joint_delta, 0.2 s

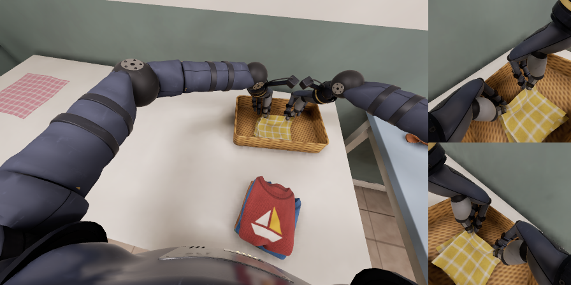R joints 78 48 -89 85 -98 50 -150, 616 -209 62, -20 22 -96, 96 23 -14, 0, tips 15 39 125, 22 49 125, 7 51 127, -12 47 122, -28 49 109. L joints 85 2 -101 64 75 -50 60, 616 -125 62, -20 -21 -96, -96 26 14, 0, tips 15 -40 125, 23 -52 126, 4 -51 126, -13 -47 122, -28 -49 109. Torso joints 655. Base. Head 8 56. Camera 121 10 555, 55 8 -83, 14 -99 0

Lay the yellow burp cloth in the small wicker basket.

R493489486475496462488500t505536482i496480490m498488494r500500500l500500500 L483488497463489524483500t501481493i498513495m500506497r500499500l500500500 B500500500
